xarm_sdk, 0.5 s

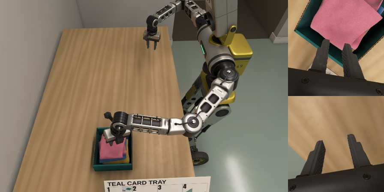R 345 -346 132, -1 0 -100, 93 -36 -1, 40. L 595 398 176, 23 -2 -97, -91 -36 -20, 24. Base. Camera 484 865 1128, -4 -61 -79, -100 7 0
right.set_servo_cartesian([344.8, -345.7, 132.3, -179.7, 0.0, 68.7])
right.set_gripper_position(309)
left.set_servo_cartesian([595.3, 397.8, 176.5, -168.2, -5.9, -69.8])
left.set_gripper_position(182)
base.move(0.0, 0.0, 0.0)

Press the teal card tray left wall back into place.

right.set_servo_cartesian([344.8, -345.8, 132.2, -179.7, 0.0, 68.7])
left.set_servo_cartesian([600.7, 416.0, 165.8, -166.5, -11.3, -53.6])
